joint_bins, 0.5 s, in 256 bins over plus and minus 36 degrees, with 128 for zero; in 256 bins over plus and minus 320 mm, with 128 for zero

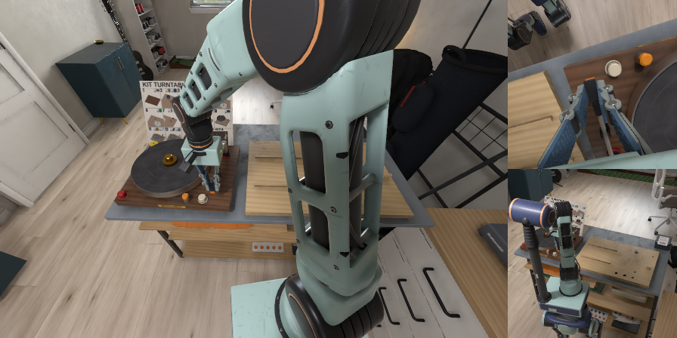R joints -18 18 13 113 -5 50 45, 403 208 132, -1 0 -100, 19 98 0, 17. Torso joints 355. Base. Camera -2 124 640, 66 -9 -74, -14 -99 0

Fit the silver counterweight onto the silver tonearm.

128 125 128 128 128 131 128 50 128 128 128 128
